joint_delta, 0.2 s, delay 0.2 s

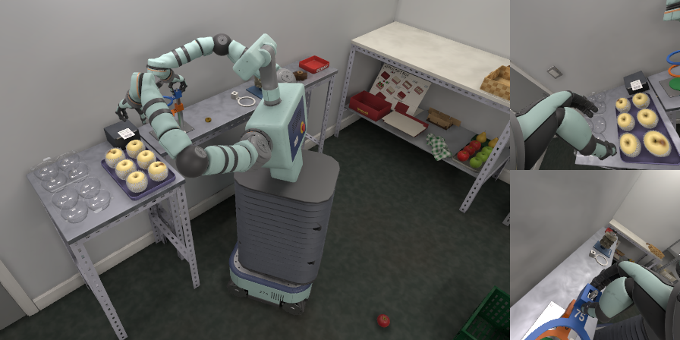R joints 128 31 -113 65 -122 144 -63, 558 -138 1049, 19 -12 -97, -55 -83 0, 23, tips 11 20 104, 17 55 105, 4 57 105. L joints -41 121 87 100 133 -92 68, 468 305 1201, 0 -17 -99, -100 -1 0, 58, tips 12 -4 104, 18 -75 105, 3 -75 106. Torso joints 196. Base. Camera -266 1193 1947, 23 -70 -67, -95 -33 1

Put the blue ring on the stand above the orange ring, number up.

R452503528524494462565485t508541478i499473487m500483493 L500501500500500500501500t500500500i500500500m500501500 B500500500
